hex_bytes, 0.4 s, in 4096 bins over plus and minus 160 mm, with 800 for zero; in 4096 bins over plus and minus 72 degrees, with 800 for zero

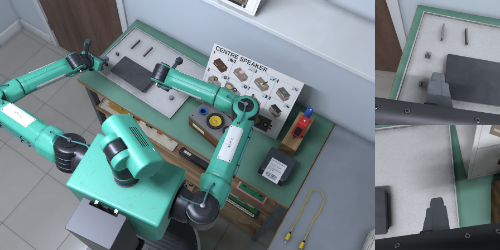R -48 1384 945, 23 91 35, 85 -1 -52, 0. L -385 1415 1120, 45 64 62, 81 0 -59, 0. Base. Camera 1506, 1 88 47, 100 -1 0

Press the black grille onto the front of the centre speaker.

6F638F8767EB789848FFF8027F17FA80A800800FFF800800800
